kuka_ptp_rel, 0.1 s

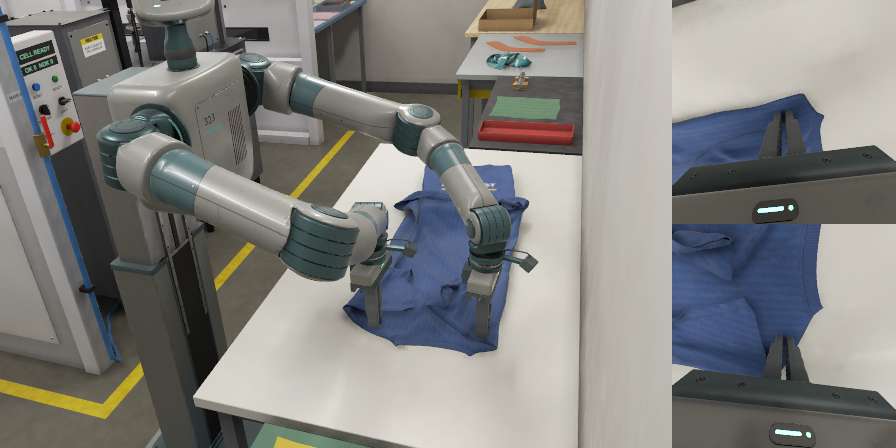R joints 84 20 -115 115 -109 69 105, 460 -45 835, 1 1 -100, -8 -100 -1, 7. L joints 77 4 -98 59 -98 76 -126, 692 -21 837, 0 1 -100, -7 -100 -1, 8. Torso joints 772. Base. Camera 803 -1069 1687, -33 81 -49, 94 34 -7

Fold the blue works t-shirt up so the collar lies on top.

R: PTP_REL {A1 0.00, A2 1.74, A3 -0.33, A4 1.13, A5 -0.70, A6 -0.07, A7 -0.29}
R: GRIP(8.6)
L: PTP_REL {A1 -0.12, A2 -1.40, A3 0.06, A4 -1.09, A5 -0.02, A6 -0.15, A7 -0.11}
L: GRIP(9.1)
